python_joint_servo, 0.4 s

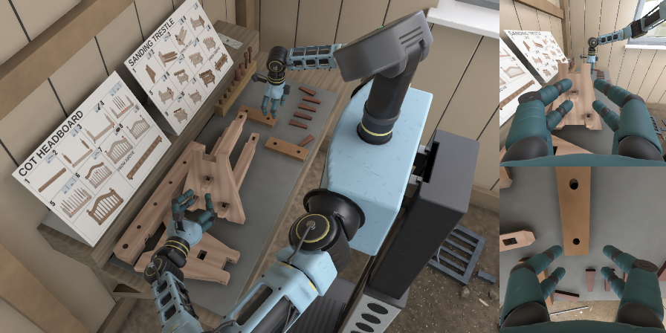R joints 18 65 -34 89 -115 75 -77, 431 -440 83, 2 -1 -100, -1 -100 1, 56, tips 19 -36 131, 19 36 131, -19 36 131, -19 -35 130. L joints 66 76 -101 111 4 45 144, 406 130 279, 16 -98 -11, -99 -16 1, 29, tips 19 23 131, 19 -23 131, -19 -23 131, -19 23 131. Torso joints 814. Base. Camera 37 609 1201, 26 -55 -80, -91 -42 0
right.servo_j([0.320, 1.137, -0.598, 1.547, -1.999, 1.315, -1.337])
right.gripper.move(0.056)
right.move_thumb(0.019, -0.036, 0.131)
right.move_index(0.019, 0.036, 0.131)
right.move_middle(-0.019, 0.036, 0.131)
right.move_ring(-0.019, -0.035, 0.130)
left.servo_j([1.155, 1.327, -1.762, 1.933, 0.066, 0.780, 2.514])
left.gripper.move(0.029)
left.move_thumb(0.019, 0.023, 0.131)
left.move_index(0.019, -0.023, 0.131)
left.move_middle(-0.019, -0.023, 0.131)
left.move_ring(-0.019, 0.023, 0.131)
torso.move(0.814)
base.move(0.000, 0.000, 0.000)

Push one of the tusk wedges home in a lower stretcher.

right.servo_j([-0.086, 1.636, -0.631, 1.880, -1.752, 0.863, -1.209])
right.move_thumb(0.019, -0.035, 0.130)
right.move_index(0.019, 0.037, 0.131)
right.move_middle(-0.019, 0.037, 0.131)
right.move_ring(-0.019, -0.036, 0.131)
left.servo_j([1.156, 1.324, -1.762, 1.929, 0.066, 0.780, 2.518])
left.gripper.move(0.030)
